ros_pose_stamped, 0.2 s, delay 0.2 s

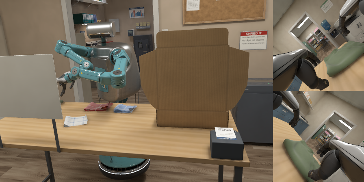R 420 -29 153, 38 -20 -90, 80 -42 43, 59, tips 15 10 124, 21 84 125, 4 84 125. L 530 119 153, 30 -29 -91, -66 62 -42, 60, tips 15 -9 124, 21 -84 125, 4 -84 125. Base. Camera 890 1655 536, -52 -81 -27, -83 56 -7
right_pose: {position: {x: 0.4203, y: -0.0294, z: 0.1529}, orientation: {x: 0.833, y: 0.508, z: 0.114, w: 0.186}}
right_gripper: {position: 0.0593}
right_thumb: {thumb_x: 0.0149, thumb_y: 0.0100, thumb_z: 0.1240}
right_index: {index_x: 0.0214, index_y: 0.0844, index_z: 0.1250}
right_middle: {middle_x: 0.0038, middle_y: 0.0841, middle_z: 0.1253}
left_pose: {position: {x: 0.5305, y: 0.1192, z: 0.1526}, orientation: {x: -0.389, y: 0.895, z: -0.199, w: 0.084}}
left_gripper: {position: 0.0596}
left_thumb: {thumb_x: 0.0149, thumb_y: -0.0093, thumb_z: 0.1240}
left_index: {index_x: 0.0211, index_y: -0.0840, index_z: 0.1255}
left_middle: {middle_x: 0.0037, middle_y: -0.0837, middle_z: 0.1251}
base: {forward: 0.0000, left: 0.0000, turn_left: 0.000}

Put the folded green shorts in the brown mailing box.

right_pose: {position: {x: 0.4201, y: -0.0297, z: 0.1530}, orientation: {x: 0.834, y: 0.507, z: 0.113, w: 0.187}}
right_gripper: {position: 0.0597}
right_thumb: {thumb_x: 0.0150, thumb_y: 0.0098, thumb_z: 0.1240}
right_index: {index_x: 0.0214, index_y: 0.0846, index_z: 0.1250}
right_middle: {middle_x: 0.0038, middle_y: 0.0843, middle_z: 0.1253}
left_pose: {position: {x: 0.5304, y: 0.1187, z: 0.1530}, orientation: {x: -0.389, y: 0.895, z: -0.200, w: 0.084}}
left_gripper: {position: 0.0595}
left_thumb: {thumb_x: 0.0150, thumb_y: -0.0091, thumb_z: 0.1240}
left_index: {index_x: 0.0211, index_y: -0.0846, index_z: 0.1255}
left_middle: {middle_x: 0.0037, middle_y: -0.0840, middle_z: 0.1251}
base: {forward: 0.0181, left: 0.0162, turn_left: -0.124}
